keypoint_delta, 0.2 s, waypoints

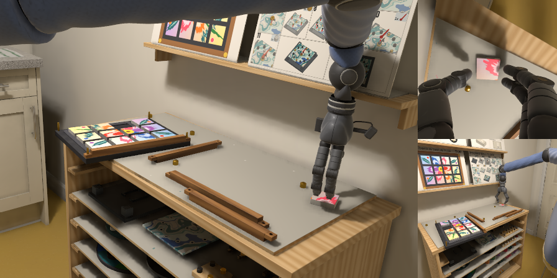R 315 431 976, 0 100 1, -44 1 -90, 65, tips 0 -44 176, 15 43 178, -15 43 178. Base. Camera 493, 2 33 94, 100 -7 0

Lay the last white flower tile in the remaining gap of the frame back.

R498513501504500502499499495t500500500i500500500m500500500 B500500500
